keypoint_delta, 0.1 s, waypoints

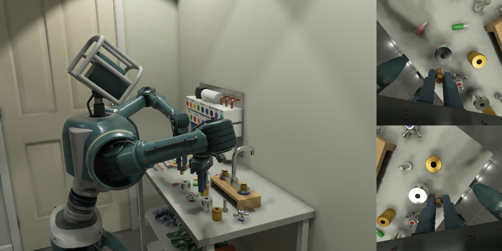R 38 527 1152, 0 100 -1, -41 -1 -91, 14. L -42 524 1358, -1 100 0, 91 1 -41, 14. Base. Camera 1444, -1 24 97, 100 3 0

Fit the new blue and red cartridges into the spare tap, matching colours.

R500500500495499487507499512 L500499500487501505513501494 B500485500
